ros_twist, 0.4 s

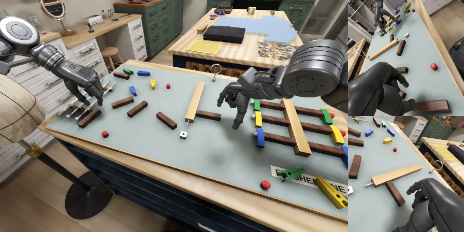R 487 -100 78, -7 15 -99, 93 37 0, 58, tips 15 -3 125, 15 95 125, 6 44 74, -10 40 65, -22 40 58. L 480 338 86, 1 -1 -100, -7 100 -1, 16, tips 15 -25 125, 16 -69 126, 6 -44 74, -10 -40 66, -22 -39 59. Base. Camera 158 13 391, 69 11 -72, 14 -99 -2

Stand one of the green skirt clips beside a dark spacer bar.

right_twist: {linear: {x: -0.100, y: -0.123, z: 0.013}, angular: {x: 0.23, y: 0.21, z: 1.23}}
right_gripper: {position: 0.058}
right_thumb: {thumb_x: 0.000, thumb_y: 0.000, thumb_z: 0.000}
right_index: {index_x: 0.000, index_y: 0.000, index_z: 0.000}
right_middle: {middle_x: 0.000, middle_y: 0.000, middle_z: 0.000}
right_ring: {ring_x: 0.000, ring_y: 0.000, ring_z: 0.000}
right_little: {little_x: 0.001, little_y: -0.001, little_z: 0.003}
left_twist: {linear: {x: -0.039, y: 0.053, z: -0.039}, angular: {x: -0.01, y: 0.01, z: -0.70}}
left_gripper: {position: 0.016}
left_thumb: {thumb_x: 0.000, thumb_y: 0.000, thumb_z: 0.000}
left_index: {index_x: 0.000, index_y: 0.000, index_z: 0.000}
left_middle: {middle_x: 0.000, middle_y: 0.000, middle_z: 0.000}
left_ring: {ring_x: 0.000, ring_y: 0.000, ring_z: 0.000}
left_little: {little_x: 0.000, little_y: 0.000, little_z: 0.000}
cmd_vel: {linear: {x: 0.000, y: 0.000}, angular: {z: 0.000}}
